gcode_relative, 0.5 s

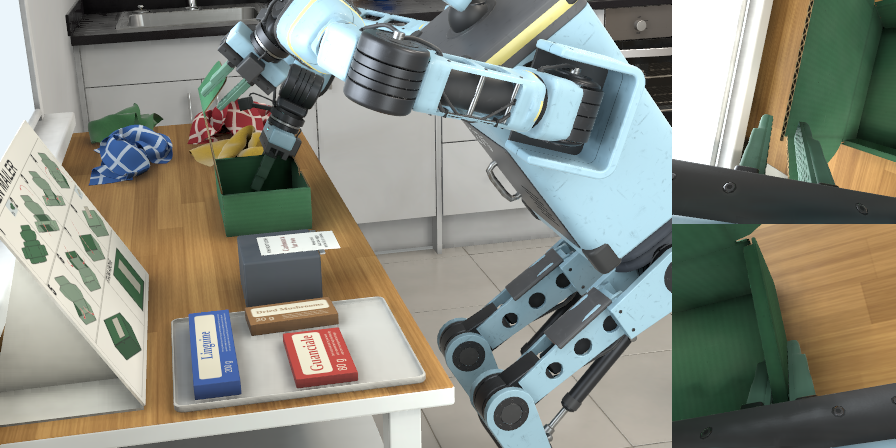R 521 -223 22, 48 0 -88, -1 -100 -1, 9. L 595 0 244, 68 -34 -65, -69 1 -72, 24. Base. Camera 668 1635 570, -15 -93 -33, -98 18 -5

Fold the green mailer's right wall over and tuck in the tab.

T1 G91 G1 X0.0 Y0.0 Z0.0 A0.0 B0.0 C0.0 S6.8
T2 G91 G1 X0.2 Y30.3 Z-0.6
